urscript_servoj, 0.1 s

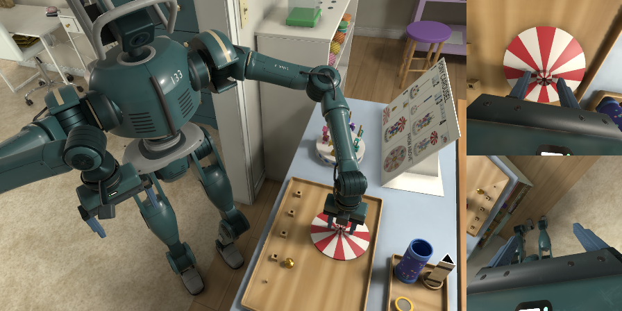R joints 116 53 -92 118 -67 99 -113, 365 -200 373, 0 0 -100, 0 -100 0, 110. L joints 76 44 -102 72 -93 66 -27, 525 311 47, 0 0 -100, 84 55 0, 52. Torso joints 424. Base. Camera 850 -165 940, -63 30 -72, 53 84 -11
servoj([2.0271, 0.9259, -1.6089, 2.0665, -1.1716, 1.7246, -1.9746]) # right
rq_move(0) # right
servoj([1.3266, 0.7677, -1.7848, 1.2585, -1.6237, 1.1538, -0.4701]) # left
rq_move(134) # left
set_torso([0.424])
set_base([0.000, 0.000, 0.0000])

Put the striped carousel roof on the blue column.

servoj([1.3146, 0.7630, -1.7861, 1.2504, -1.6277, 1.1420, -0.4708]) # left
set_base([0.000, 0.000, 0.0003])
